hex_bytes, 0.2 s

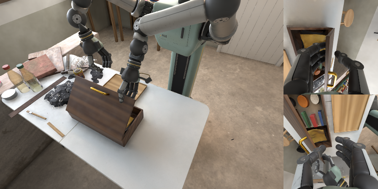R -215 460 608, 26 95 -16, 55 0 84, 26, tips 0 -23 145, 23 21 147, 0 21 147, -23 22 146. L -103 518 444, -32 77 -55, -38 -64 -67, 20, tips 0 19 145, 23 -18 147, 0 -19 147, -23 -18 147. Base. Camera 729, -3 74 67, 100 4 0

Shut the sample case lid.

7C37A48117DA88B7EEC8B8008008008008008008008008008008008008067758147747FE7FFD65800800800800800800800800800800800800800800800
